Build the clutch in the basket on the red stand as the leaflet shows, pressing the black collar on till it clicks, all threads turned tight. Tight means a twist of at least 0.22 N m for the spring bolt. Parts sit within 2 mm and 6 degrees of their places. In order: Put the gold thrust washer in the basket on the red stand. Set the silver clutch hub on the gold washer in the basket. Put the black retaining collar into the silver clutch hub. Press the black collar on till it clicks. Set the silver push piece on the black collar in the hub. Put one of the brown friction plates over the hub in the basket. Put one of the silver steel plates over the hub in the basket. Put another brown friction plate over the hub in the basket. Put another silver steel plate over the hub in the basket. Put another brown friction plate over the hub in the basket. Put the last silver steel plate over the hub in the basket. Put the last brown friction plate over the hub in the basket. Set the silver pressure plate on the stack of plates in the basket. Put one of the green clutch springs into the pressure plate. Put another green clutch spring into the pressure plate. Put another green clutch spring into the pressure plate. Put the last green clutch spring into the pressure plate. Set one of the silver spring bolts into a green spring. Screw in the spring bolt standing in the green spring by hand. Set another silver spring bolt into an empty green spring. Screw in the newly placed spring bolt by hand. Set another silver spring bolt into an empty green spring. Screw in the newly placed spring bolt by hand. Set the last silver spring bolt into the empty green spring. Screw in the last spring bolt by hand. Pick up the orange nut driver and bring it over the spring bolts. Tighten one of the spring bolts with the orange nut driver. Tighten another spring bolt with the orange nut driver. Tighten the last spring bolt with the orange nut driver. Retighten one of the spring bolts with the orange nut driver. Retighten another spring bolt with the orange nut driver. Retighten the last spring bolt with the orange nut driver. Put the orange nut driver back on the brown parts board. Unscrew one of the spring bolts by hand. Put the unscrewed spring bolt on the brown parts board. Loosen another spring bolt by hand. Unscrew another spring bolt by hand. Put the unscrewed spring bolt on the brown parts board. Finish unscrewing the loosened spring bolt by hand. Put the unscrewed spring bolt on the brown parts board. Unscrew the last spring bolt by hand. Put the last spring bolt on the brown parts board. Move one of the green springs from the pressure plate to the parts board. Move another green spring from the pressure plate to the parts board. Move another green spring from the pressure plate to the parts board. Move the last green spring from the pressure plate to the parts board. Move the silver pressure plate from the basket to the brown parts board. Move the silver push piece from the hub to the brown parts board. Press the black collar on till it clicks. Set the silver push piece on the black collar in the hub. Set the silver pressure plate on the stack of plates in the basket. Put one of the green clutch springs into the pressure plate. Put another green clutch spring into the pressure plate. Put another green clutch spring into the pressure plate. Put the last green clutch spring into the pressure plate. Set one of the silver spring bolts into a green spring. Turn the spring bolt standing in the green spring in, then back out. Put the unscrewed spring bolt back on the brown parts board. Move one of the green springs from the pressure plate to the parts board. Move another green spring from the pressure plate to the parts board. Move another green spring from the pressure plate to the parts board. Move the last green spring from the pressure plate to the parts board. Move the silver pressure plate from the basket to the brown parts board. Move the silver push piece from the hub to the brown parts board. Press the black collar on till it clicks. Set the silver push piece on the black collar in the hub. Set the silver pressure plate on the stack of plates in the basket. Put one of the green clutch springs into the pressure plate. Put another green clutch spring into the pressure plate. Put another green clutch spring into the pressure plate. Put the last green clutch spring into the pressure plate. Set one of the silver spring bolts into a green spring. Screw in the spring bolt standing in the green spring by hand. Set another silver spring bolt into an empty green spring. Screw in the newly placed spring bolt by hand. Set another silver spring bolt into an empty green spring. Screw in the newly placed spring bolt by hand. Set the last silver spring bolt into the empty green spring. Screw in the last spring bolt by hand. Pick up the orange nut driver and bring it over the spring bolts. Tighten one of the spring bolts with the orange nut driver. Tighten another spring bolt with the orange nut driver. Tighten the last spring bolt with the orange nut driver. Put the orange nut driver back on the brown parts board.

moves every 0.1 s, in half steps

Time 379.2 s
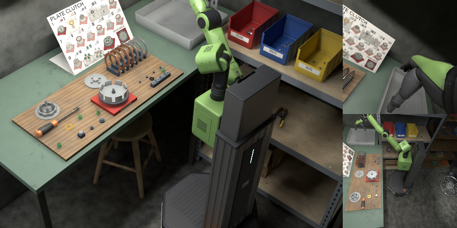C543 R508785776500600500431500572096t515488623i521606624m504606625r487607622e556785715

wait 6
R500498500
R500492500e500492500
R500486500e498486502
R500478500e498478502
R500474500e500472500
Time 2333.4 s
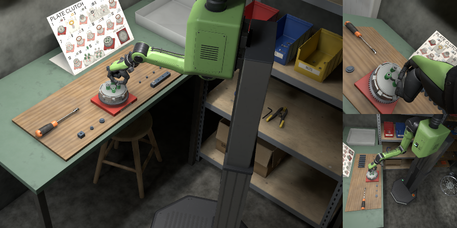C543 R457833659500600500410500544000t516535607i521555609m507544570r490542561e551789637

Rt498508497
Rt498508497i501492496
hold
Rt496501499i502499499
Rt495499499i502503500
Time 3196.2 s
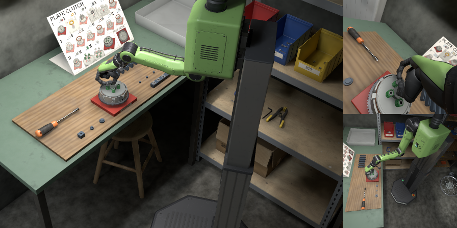C543 R445832656500600500408500540000t513536607i525553608m506544570r490541562e539789634

Rt495498500i503503500
hold
Rt501497500i500505500
Rt506497499i494504500
Rt509498499i491503500
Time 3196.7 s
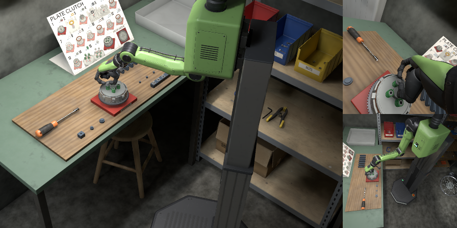C543 R445832657500600500408500540004t513533606i524559608m506544570r490541562e539789634

Rt508499500
Rt505501500i497498500
Rt502505499i500493498
Rt500508498i501490497
Rt498507498
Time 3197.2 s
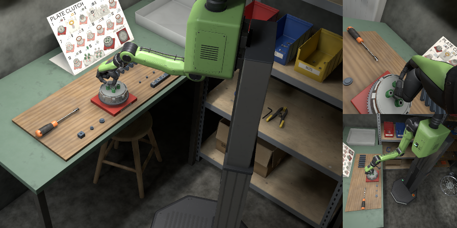C543 R445832657500600500408500540001t519534606i519556608m506544570r490541562e539789634

Ri501493497
Rt498507497
Rt498507497i502492496
hold
Rt497508496i503492496
hold
Rt498509496i501492496
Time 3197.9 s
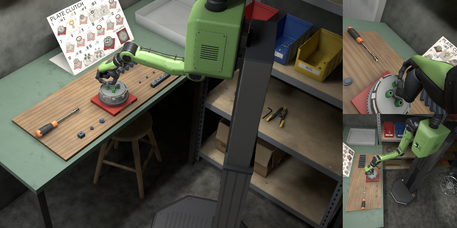C543 R445832657500600500408500540000t515535607i523555608m506544570r490541562e539789634

Rt499509497i500492496
Rt496501500i502498500
Rt495499500i503501500
Rt495498499i502503500
Rt499497500i501504500
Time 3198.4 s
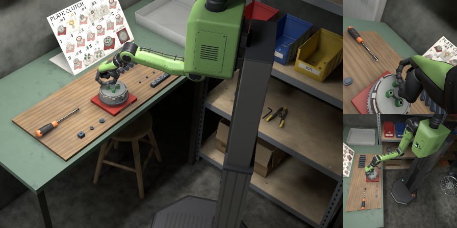C543 R445832657500600500408500540000t509535606i527555608m506544570r490541562e539789634

Rt504497500i496505500
Rt509497500i493504500
Rt509498500i492503500
Rt506500499i495499499
Rt503504499i499495499
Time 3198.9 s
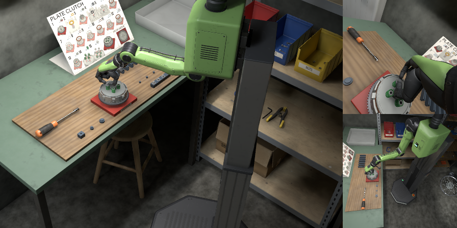C543 R445832657500600500408500540005t519532606i519560608m506544570r490541562e539789634

Rt501507498i501491498
Rt500508498i501491497
Rt498507498
Ri501493497
Rt498507497i502492496
Rt497507497
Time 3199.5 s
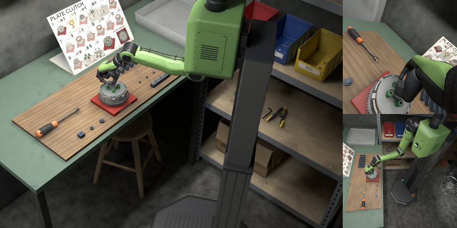C543 R445832657500600500408500540000t518535607i519556608m506544570r490541562e539789634

Rt497508496i503492496
hold
Rt498509496i501492496
Rt499509497i500492496
Ri499492496
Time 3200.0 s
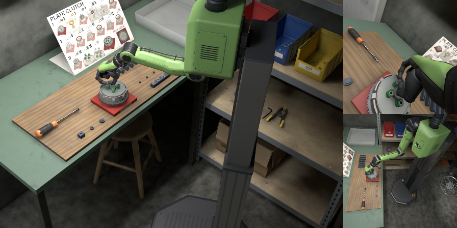C543 R445832656500600500408500540000t514536607i524555608m506544570r490541562e539789634

Rt496499500i503500500
Rt495498499i503503499
hold
Rt502497500i499505500
Rt507497500i494504500
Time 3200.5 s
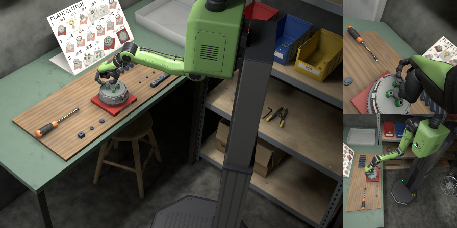C543 R445833657500600500408500540001t510534606i527557607m506544570r490541562e539789634

Rt510497500i491503500
Rt507499500i493501500
Rt504502499i497497499
Rt501506499i500492499
Rt500508498i501490498
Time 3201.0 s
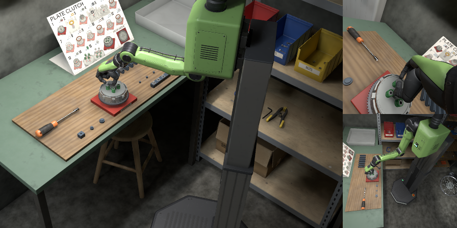C543 R445832657500600500408500540002t520534606i519557607m506544570r490541562e539789634

Rt498507498i501492498
hold
Rt498507497i502493496
Rt498507497i502492496
Rt497508497
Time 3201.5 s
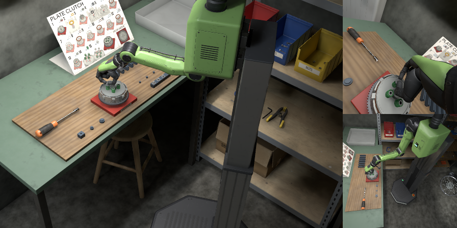C543 R445832657500600500408500540000t518535607i520556609m506544570r490541562e539789634

Ri502492496
Rt498509496
Rt498509496i501491496
Ri500492496
Rt497500500i503499500
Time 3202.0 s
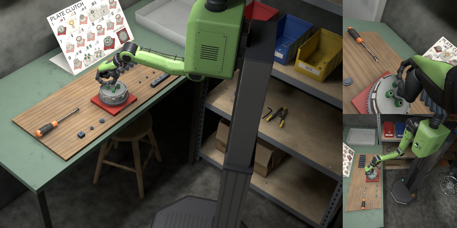C543 R445832657500600500408500540000t513536607i525553608m506544570r490541562e539789634

Rt496499499i504502499
Rt496498500i503504500
Rt500497500i500505500
Rt505497500i495504500
Rt509497500i491503500
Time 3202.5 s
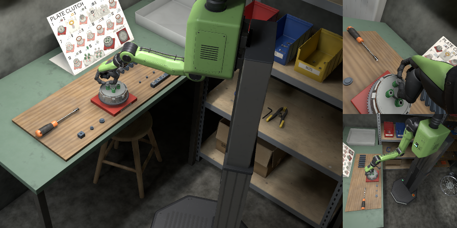C543 R445832657500600500408500540003t513533606i524559608m506544570r490541562e539789634

Rt509498500
Rt506501500i496499500
Rt502505499i499494499
Rt500508498i501491498
Rt498508498i501491497
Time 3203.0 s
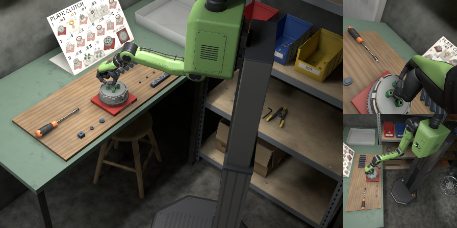C543 R445832657500600500408500540001t519534606i519556608m506544570r490541562e539789634

hold
Rt498507497i502492496
hold
Rt498507496
Rt497508497i502492496
hold
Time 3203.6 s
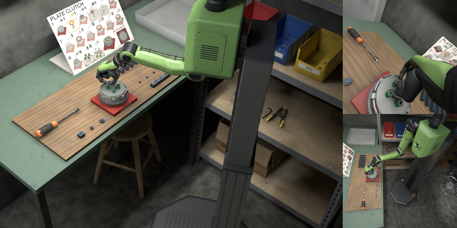C543 R445832657500600500408500540000t516535607i520556609m506544570r490541562e539789634

Rt498509497i502492496
Ri500492496
Rt500507497
Rt499504498i500496498
Rt496500499i503501499
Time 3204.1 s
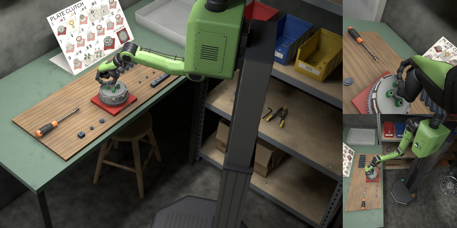C543 R445832656500600500408500540000t514536607i525554608m506544570r490541562e539789634

Rt494498499i503503500
Rt497497499i501504500
Rt503497500i498505500
Rt507497500i494504500
Rt507498500i493503500
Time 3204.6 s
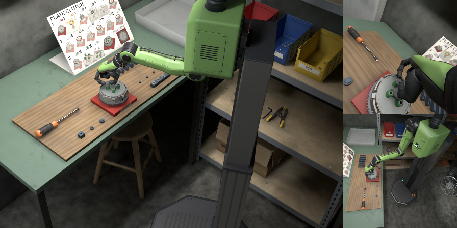C543 R445832657500600500408500540003t513533606i524559608m506544570r490541562e539789634

Rt499500500i501500500
Rt500500501i500501500m500499503r500499502
Rt502499500i496502500m500499505r500499504
Rt504500500i495502500
Ri497500500
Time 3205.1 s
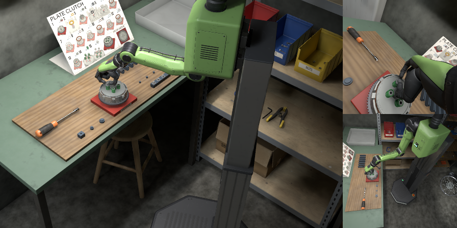C543 R445832657500600500408500540005t517532606i519562608m506543574r490540565e539789634

Ri499499500
hold
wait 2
Rt500504500i501495500
hold
Rt500502500i501495500
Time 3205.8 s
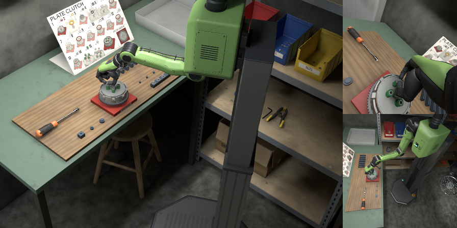C543 R445832657500600500408500540001t517535607i519557608m506543574r490540566e539789634

Rt500498500
Rt500501498i500498498m500500499
Rt500503498i500497498m500500497r500500497
hold
Rm500500497
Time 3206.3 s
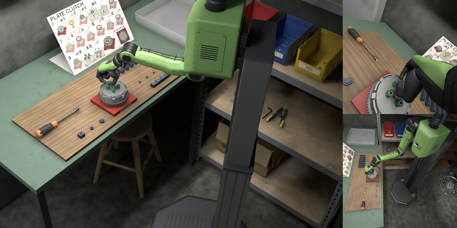C543 R445832657500600500408500539000t517534606i519556608m506543572r490540563e539789634

Rm500500497r500500497
Rm500500497
Rm500500497r500501498
Rr500501498
hold
Rt501503499
Rm500501499
hold
Rr500501499
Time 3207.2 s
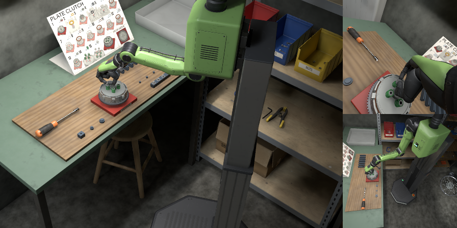C543 R445832657500600500408500539001t517535606i519556608m507545567r490542559e539789634

R500500500i501497499m500500499
R500498500
R500496500t501504498i501496498m500500499r500500499
R500494500m500500499
R500494500502500502500i500495498m500500499
Rm500500499
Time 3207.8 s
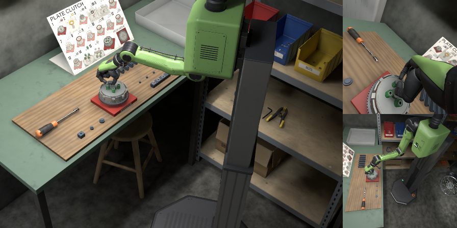C543 R445832657499600500408499539001t518534606i519556608m507544565r490542558e540789635

Rt501505498m500500499r500500499
R500498500500500500500i501495497
Rm500500499r500501499
Rr500501499
Rm500501499
hold
Rt500506497i501494496
Rt500504498i501496498
Rt500501500i500499500
Rt500499500i500501500
Rt500497500i500503500
Rt500496500i499504499
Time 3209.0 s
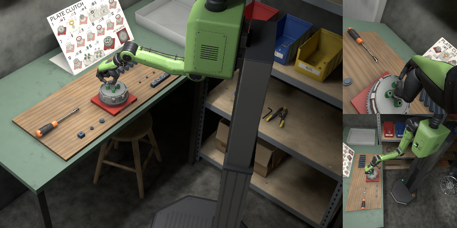C543 R445831657499600500408499539003t518533606i519557609m507545563r490543556e540789635

Rt500498500i499506500m500499505r500498504
Rm500500506r500497506
Rt500501500i500502500m500500506r500497507
Rm500500505r500499506
R500502500m500499505
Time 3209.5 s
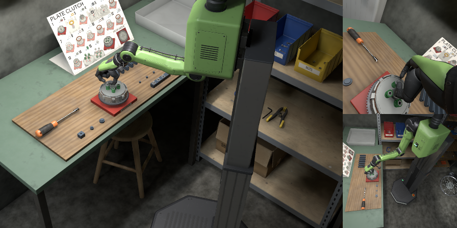C543 R445831657499600500408499539006t518532607i518562608m507545571r490540564e540789635

R500504498
R500506498500498498500
R500506498
hold
hold
Rt500501500i500498500
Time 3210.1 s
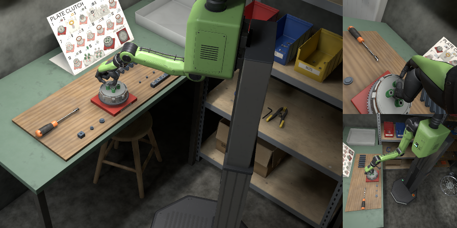C543 R445832656500600500408500539006t518532607i518562608m507544574r490540565e539789634

Rt500505500i501494500
hold
Rt499500500i501494500
Rt500498499i500499499
Rt500501498i500497498
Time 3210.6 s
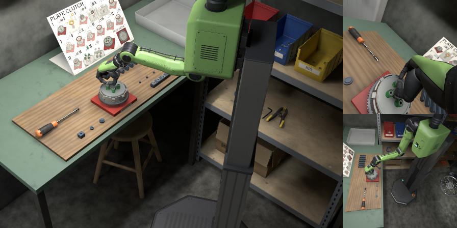C543 R445832656500600500408500539002t517533607i519556608m507544574r490540565e539789634

Rt501504497i500497497m500500497r500500497
Rt500503499
Rm500500497
Rm500500497r500500497
Ri501496498m500500497
Rm500500497r500501497
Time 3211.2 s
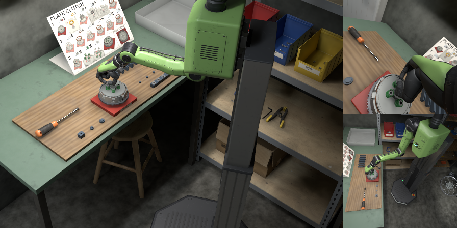C543 R444832656500600500408500539001t517534606i519556608m507544569r490540561e539789634

Rm500500497
Rt500503499
Rr500501499
hold
hold
R500500500502498500500
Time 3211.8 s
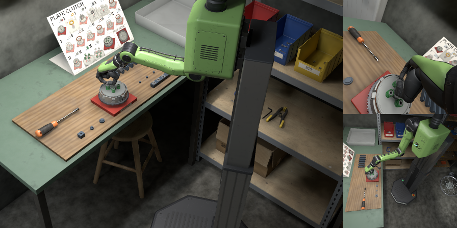C543 R444832656500600500408500538001t517534606i519556608m507544566r490542558e539789634

R500500500504496500500
R500498500504494498500
R500498500504492498500
R500498500506492498500
R500498500506492498500
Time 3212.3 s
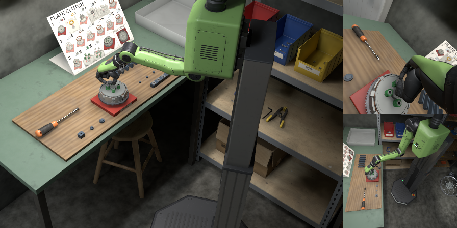C543 R445832657502600504405500533000t517535606i519556608m507544566r490542558e539789634

R500498498504492498500t500501499i500497499
R500500498504492500500m500500501r500500501
R500500498506492500500
R500500498506492498500
R500500498504492498500
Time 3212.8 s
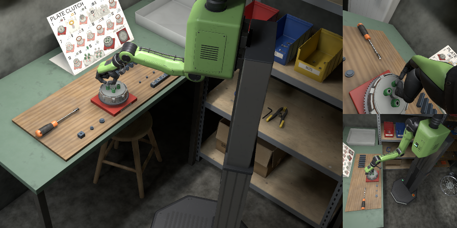C543 R444832657503600509403500526000t517535606i519556608m507544567r490542559e539789634

R500500500504494500500
R500498500506492500500
R500498500506492498500
R500498498506492498500
R500500498504492500500t501502499i501497498m500500501r500499501
